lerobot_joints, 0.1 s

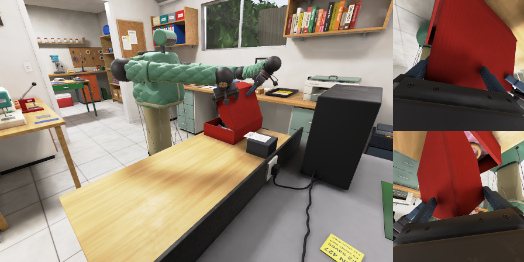R joints 101 43 -103 79 144 -83 67, 859 -207 227, -34 62 -70, -67 -69 -29, 110. L joints 87 21 -74 67 116 -106 71, 881 19 236, -47 -31 -83, 34 -93 16, 110. Torso joints 571. Base. Camera 1409 -1026 468, -63 67 -39, 73 68 -2
{"right_j1.pos": 101.1, "right_j2.pos": 43.1, "right_j3.pos": -103.3, "right_j4.pos": 78.6, "right_j5.pos": 144.3, "right_j6.pos": -83.0, "right_j7.pos": 67.0, "right_grip.pos": 100, "left_j1.pos": 86.7, "left_j2.pos": 20.8, "left_j3.pos": -74.2, "left_j4.pos": 66.5, "left_j5.pos": 115.6, "left_j6.pos": -106.3, "left_j7.pos": 70.6, "left_grip.pos": 100, "t1.pos": 570.8, "forward.pos": 0.0, "left.pos": 0.0, "turn_left.pos": 0.0}

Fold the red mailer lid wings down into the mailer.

{"right_j1.pos": 101.1, "right_j2.pos": 43.0, "right_j3.pos": -103.3, "right_j4.pos": 78.4, "right_j5.pos": 144.3, "right_j6.pos": -83.1, "right_j7.pos": 66.9, "right_grip.pos": 100, "left_j1.pos": 86.7, "left_j2.pos": 20.4, "left_j3.pos": -74.2, "left_j4.pos": 66.3, "left_j5.pos": 115.5, "left_j6.pos": -106.4, "left_j7.pos": 70.5, "left_grip.pos": 100, "t1.pos": 570.8, "forward.pos": 0.0, "left.pos": 0.0, "turn_left.pos": 0.0}
